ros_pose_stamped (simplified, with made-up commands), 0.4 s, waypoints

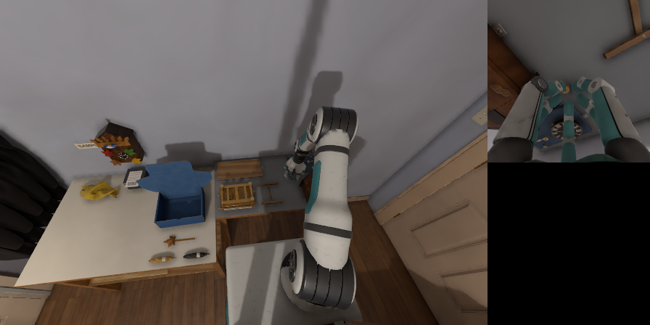R 599 -178 926, 0 0 -100, 100 9 0, 26, tips 0 -21 146, 20 -6 146, 13 17 146, -12 17 147, -21 -7 146. Base. Camera 19 177 1829, 62 -7 -78, -11 -99 0
pose: {position: {x: 0.5990, y: -0.1776, z: 0.9259}, orientation: {x: -0.674, y: -0.739, z: -0.002, w: 0.001}}
gripper: {position: 0.0265}
thumb: {thumb_x: 0.0000, thumb_y: -0.0211, thumb_z: 0.1464}
index: {index_x: 0.0201, index_y: -0.0063, index_z: 0.1464}
middle: {middle_x: 0.0127, middle_y: 0.0173, middle_z: 0.1461}
ring: {ring_x: -0.0124, ring_y: 0.0171, ring_z: 0.1467}
little: {little_x: -0.0205, little_y: -0.0068, little_z: 0.1464}
base: {forward: 0.0000, left: 0.0000, turn_left: 0.000}

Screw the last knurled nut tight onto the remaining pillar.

pose: {position: {x: 0.6012, y: -0.1881, z: 0.9156}, orientation: {x: -0.630, y: -0.777, z: 0.001, w: -0.001}}
gripper: {position: 0.0262}
thumb: {thumb_x: 0.0000, thumb_y: -0.0206, thumb_z: 0.1465}
index: {index_x: 0.0199, index_y: -0.0063, index_z: 0.1464}
middle: {middle_x: 0.0127, middle_y: 0.0171, middle_z: 0.1461}
ring: {ring_x: -0.0117, ring_y: 0.0170, ring_z: 0.1466}
little: {little_x: -0.0207, little_y: -0.0068, little_z: 0.1463}
base: {forward: 0.0000, left: -0.0001, turn_left: 0.000}
